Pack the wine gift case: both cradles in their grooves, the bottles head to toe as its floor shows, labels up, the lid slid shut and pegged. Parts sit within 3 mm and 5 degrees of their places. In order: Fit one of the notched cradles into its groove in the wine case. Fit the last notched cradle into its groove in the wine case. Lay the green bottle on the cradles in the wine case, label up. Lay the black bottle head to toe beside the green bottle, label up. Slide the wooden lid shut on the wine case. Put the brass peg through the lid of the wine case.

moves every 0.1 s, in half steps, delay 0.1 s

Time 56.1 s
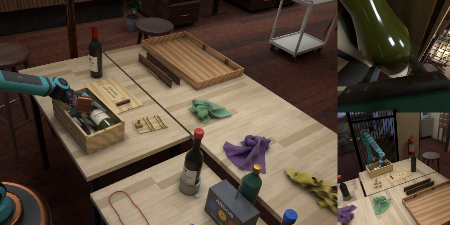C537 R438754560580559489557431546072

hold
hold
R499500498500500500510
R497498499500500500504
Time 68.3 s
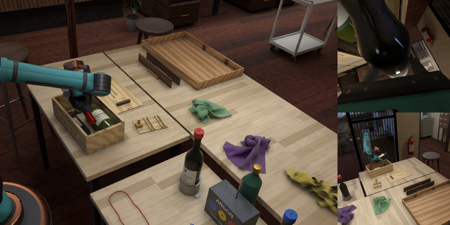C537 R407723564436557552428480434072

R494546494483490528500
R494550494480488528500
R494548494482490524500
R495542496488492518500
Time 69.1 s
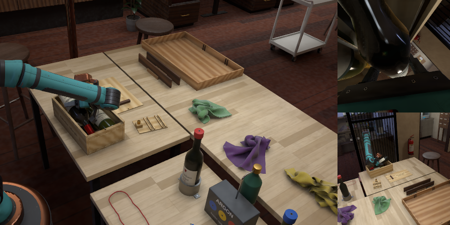C537 R406740563420547537442454433072

R499498498
hold
hold
R497500499500500500510
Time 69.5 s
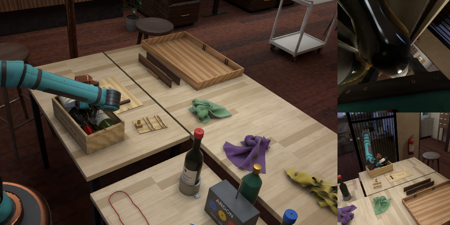C537 R406741563419547536443453433072

R498498501500500500509
R497496502499498498500
R493494504496496493500
R488494508491492487500
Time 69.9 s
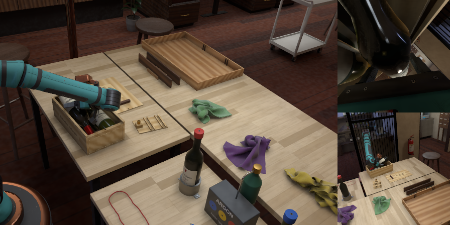C537 R406741563419547536443453433082

R484492513488490479500
R483490518486488471500
R480488521483486468500
R479488523483486463500
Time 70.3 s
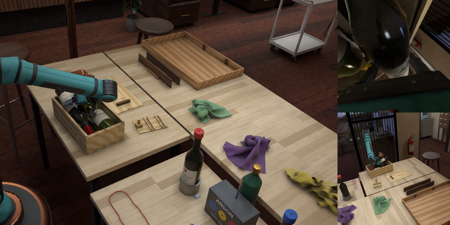C537 R404740566424560527441455433081

R479488523482486462500
R481488522483488461500
R481486522485490459500
R483488521487492463500
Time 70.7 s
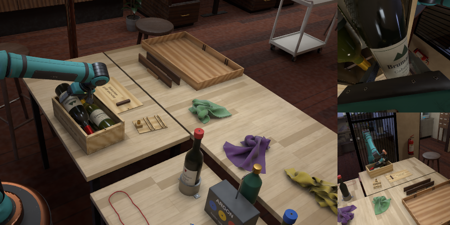C537 R400738570439578513437462432081

R485490517489494466500
R489494512491496475500
R493494507494498484500
R495496503497500492500
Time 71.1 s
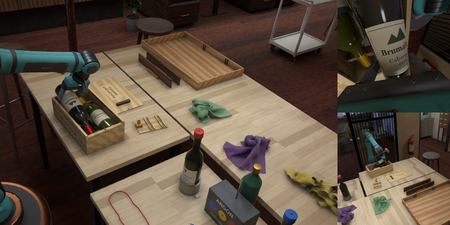C537 R398737573454589505433469432081

hold
hold
hold
R499498498500500500460
R499498498500500500460
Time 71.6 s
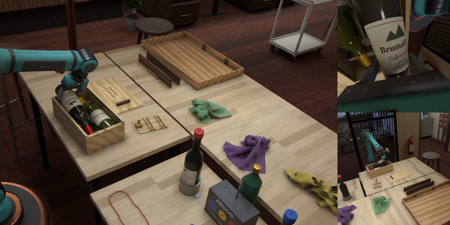C537 R398737573456590505432470433081

R499498498500500500460
R499498498500500500490
R499496498500500500490
R499490498502500503490
R502486496504498507500
R507484488502498511500
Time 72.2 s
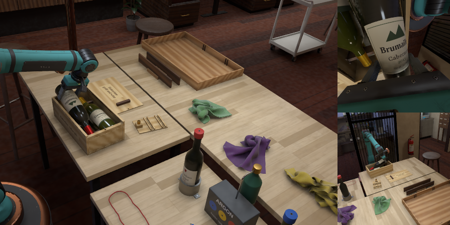C537 R398737573456590505432470433075

R514490481499496513500
R516502480490494514500
R513516484482494512500
R509528492471492510500
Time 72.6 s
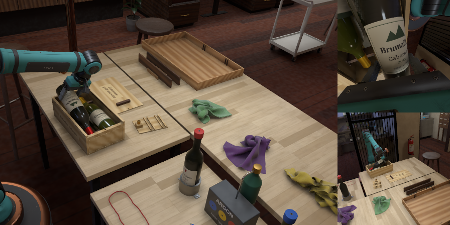C537 R400736571450587503436465432075

R503538498464492507500
R499546503460494505500
R497550502462494501500
R495548503469496494500
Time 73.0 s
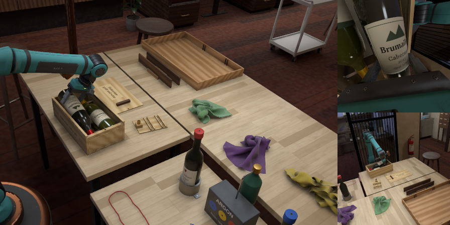C537 R401743570446583484440449438075

R494542502478498486500
R494534502486498483500
R494524502490498485500
R496516501493498490500
